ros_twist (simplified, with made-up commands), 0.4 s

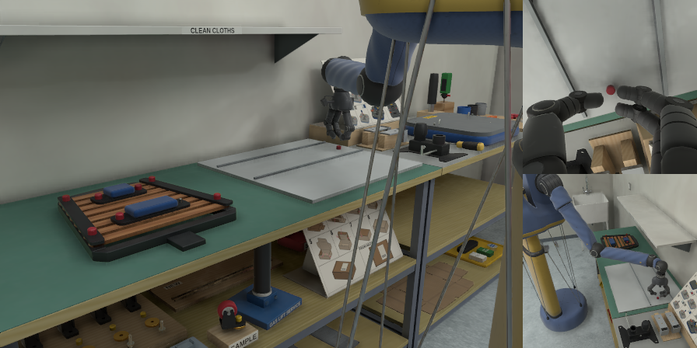R 368 -1018 813, 0 0 -100, 64 -77 0, 18, tips 0 -21 159, 15 20 160, -15 19 160. Base. Camera 82 763 1199, 30 -91 -28, -95 -32 0

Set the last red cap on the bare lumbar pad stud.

twist: {linear: {x: -0.001, y: 0.001, z: -0.036}, angular: {x: 0.00, y: 0.00, z: 0.00}}
gripper: {position: 0.018}
thumb: {thumb_x: 0.000, thumb_y: 0.000, thumb_z: 0.000}
index: {index_x: 0.000, index_y: 0.000, index_z: 0.000}
middle: {middle_x: 0.000, middle_y: 0.000, middle_z: 0.000}
cmd_vel: {linear: {x: 0.000, y: 0.000}, angular: {z: 0.000}}
